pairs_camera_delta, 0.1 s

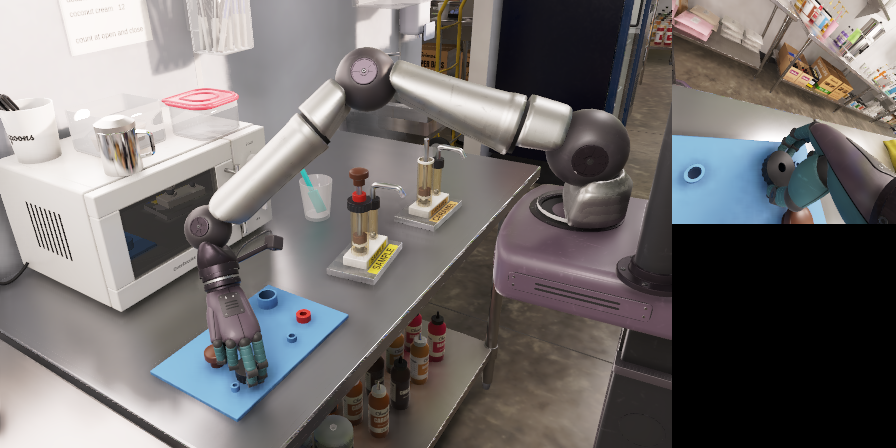R -142 234 941, 3 89 45, 41 40 -82, 47, tips 15 15 125, 24 76 125, 6 76 126, -10 40 66, -22 39 60. Base. Camera 660, -3 -89 -46

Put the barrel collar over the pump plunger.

position x=+0 y=+0 z=+0 grip=-15 thumb thumb_x=+0 thumb_y=+3 thumb_z=+0 index index_x=+0 index_y=-1 index_z=+0 middle middle_x=+0 middle_y=-2 middle_z=-1 ring ring_x=+0 ring_y=+0 ring_z=-1 little little_x=+1 little_y=+1 little_z=+0 | base forward=+0 left=+0 turn_left=+0.0
